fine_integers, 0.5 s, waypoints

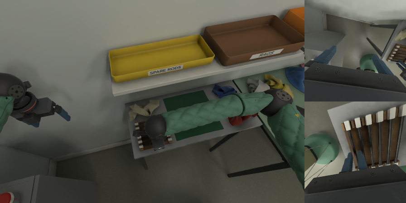R 613 167 36, 0 0 -100, 100 3 0, 16. L 728 562 239, 0 0 -100, 0 -100 0, 110. Base. Camera 417 211 748, 52 -9 -85, -21 -98 -3
61276,16687,3641,21907,22465,4,1638,72840,56211,23913,31404,4,-27,11000,0,0,0

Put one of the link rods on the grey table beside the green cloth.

61245,16720,2718,21906,22464,25,1638,72833,56212,23902,31412,3,-14,11000,-8,0,0
